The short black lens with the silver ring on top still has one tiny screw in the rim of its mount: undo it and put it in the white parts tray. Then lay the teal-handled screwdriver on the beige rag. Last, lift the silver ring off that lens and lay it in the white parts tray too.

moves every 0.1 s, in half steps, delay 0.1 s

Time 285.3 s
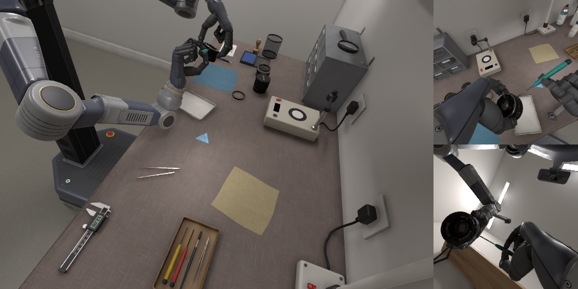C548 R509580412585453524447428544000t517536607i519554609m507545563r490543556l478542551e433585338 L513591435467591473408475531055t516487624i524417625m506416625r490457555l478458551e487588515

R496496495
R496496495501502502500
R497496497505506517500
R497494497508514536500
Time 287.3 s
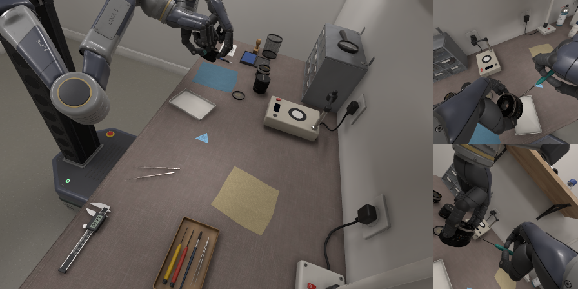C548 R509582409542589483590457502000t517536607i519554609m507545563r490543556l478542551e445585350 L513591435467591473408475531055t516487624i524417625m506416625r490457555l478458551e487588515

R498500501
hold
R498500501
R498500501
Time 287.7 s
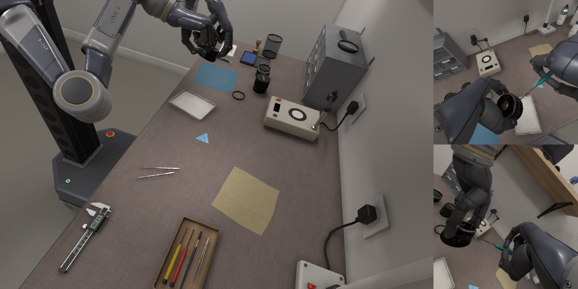C548 R509583409542589483591458501000t518536607i520554608m507545563r490543556l478542551e445585351 L513591435467591473408475531055t516487624i524417625m506416625r490457555l478458551e487588515

hold
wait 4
Re500486489
Re501468480
Re500458478
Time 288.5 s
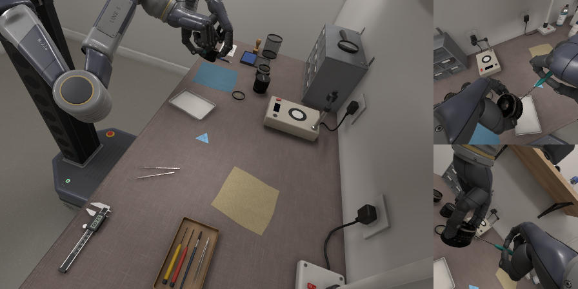C548 R509583409542589483590457501000t518536607i520554608m507545563r490543556l478542551e445582349 L513591435467591473408475531055t516487624i524417625m506416625r490457555l478458551e487588515

Re499450477
Re499460481
hold
hold
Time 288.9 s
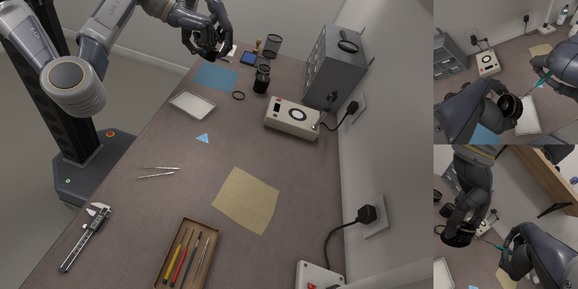C548 R509583409542589483590457501000t518536607i520554608m507545563r490543556l478542551e445574345 L513591435467591473408475531055t516487624i524417625m506416625r490457555l478458551e487588515

hold
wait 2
Rt502504498i500494496
hold
hold
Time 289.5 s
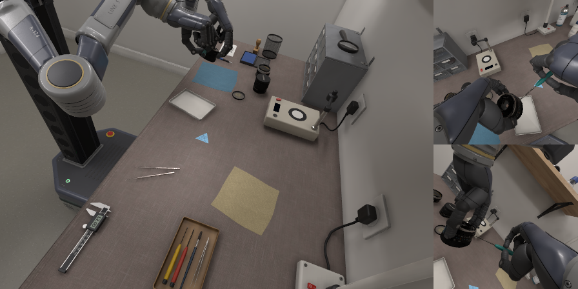C548 R509583409542589483591458501000t518536607i520554608m507545563r490543556l478542551e445574345 L513591435467591473408475531055t516487624i524417625m506416625r490457555l478458551e487588515

Ri500495497m500500501l500500501
hold
hold
R498500501497502499500t500504498r500500501
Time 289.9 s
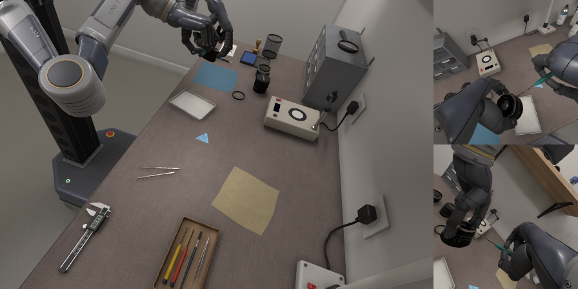C548 R509583409542589483591458501000t519535607i519554608m507545564r490543556l478542552e445574345 L513591435467591473408475531055t516487624i524417625m506416625r490457555l478458551e487588515

R498500501494504500500
R499498503494504500500
R499498503496504500500
R497500503
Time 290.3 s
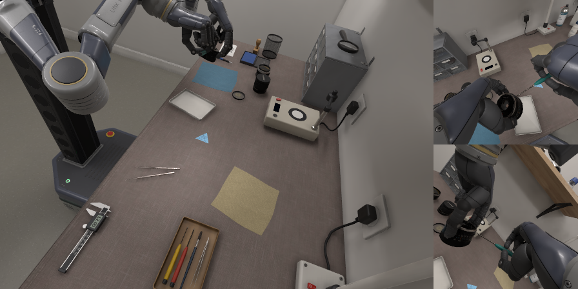C548 R509583409542588479591458501000t519535607i519554608m507545564r490543557l478542552e447573347 L513591435467591473408475531055t516487624i524417625m506416625r490457555l478458551e487588515

R497500503
hold
hold
hold
Lt505458487m499521494
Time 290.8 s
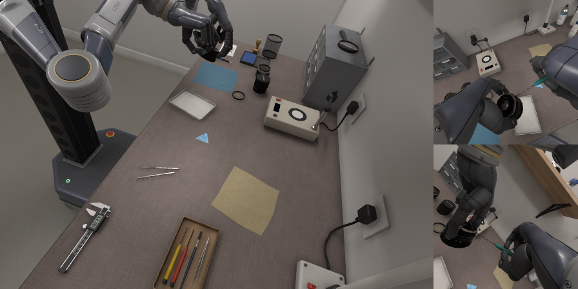C548 R509583410541588478591458500000t519535607i519554608m507545564r490543557l478542552e448573348 L513591435467591473408475531055t516487624i524417625m506416625r490457555l478458551e487588515

hold
hold
hold
R497498499502496499500
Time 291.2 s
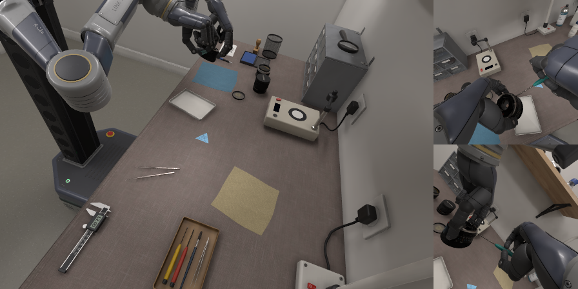C548 R509583410541588478591458500000t519535607i519554608m507545564r490543557l478542552e448573348 L513591435467591473408475531055t518487625i524417625m505417625r490457555l478458551e487588515

R497496497503494501500
R497498497503494501500 Lt502458487m500520495
R498498501503494501500
hold
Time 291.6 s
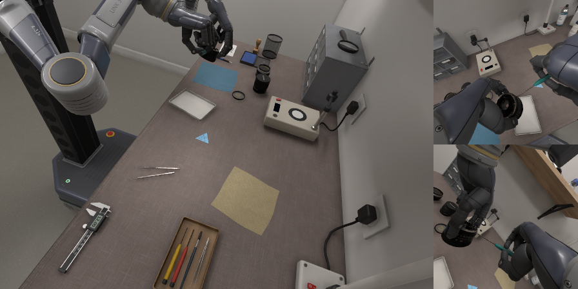C548 R509583410541589482591458503000t519535607i519554608m507545564r490543557l478542552e446574346 L513591435467591473408475531055t517487625i524417625m505417625r490457555l478458551e487588515

hold
R498500501
Lt501458487i499521497m501520495
hold
hold
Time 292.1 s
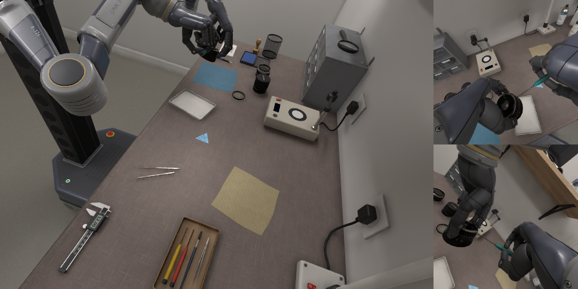C548 R510583410541589482591459504000t519535607i519554608m507545564r490543557l478542552e446574346 L513591435467591473408475531055t516487624i525417625m505417625r490457555l478458551e487588515

hold
hold
hold
hold
R498498501
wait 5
R496500501
Rt499505498i501495497
hold
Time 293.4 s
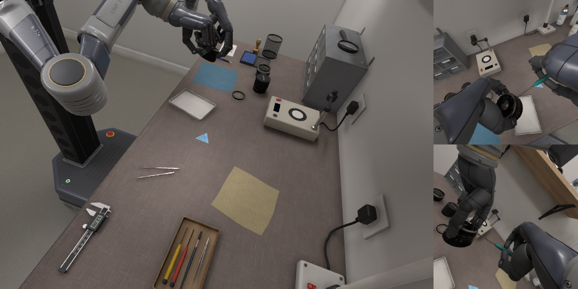C548 R510583410541589482591459504000t519535607i519554608m507545564r490543557l478542552e446574346 L513591435467591473408475531055t515487624i525417625m505416625r490457555l478458551e487588515

R498498501
hold
hold
hold
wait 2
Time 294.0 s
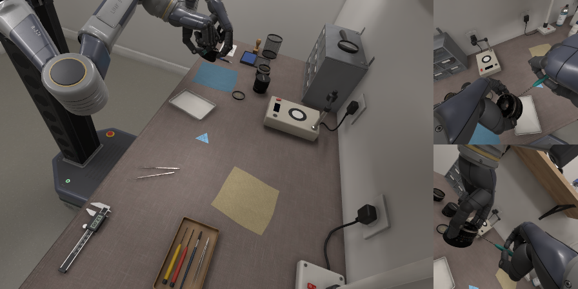C548 R510583410541589482591459504000t518535607i519554608m507545564r490543557l478542552e446574346 L513591435467591473408475531055t515487624i525417625m505416625r490457555l478458551e487588515

hold
R497498499
R497498497
R497496497
R499496496
hold
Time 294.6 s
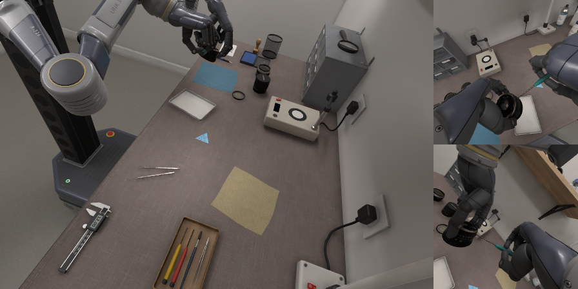C548 R510582410541589482591459504000t518535607i519554608m507545564r490543557l478542552e446574346 L513591435467591473408475531055t515487624i525417625m505416625r490457555l478458551e487588515

R498500501
R497500503
hold
hold
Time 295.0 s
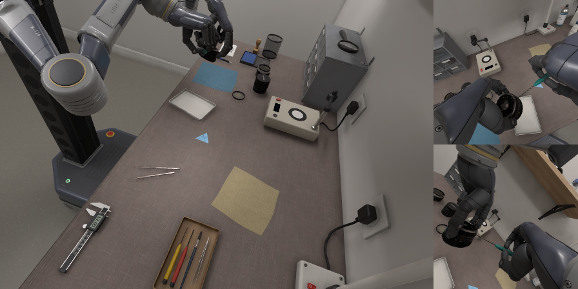C548 R510583410541589482591459504000t518535607i519554608m507545564r490543557l478542552e446574346 L513591435467591473408475531055t515487624i525417625m505416625r490457555l478458551e487588515

Lt505458487i497521496
hold
hold
hold
hold
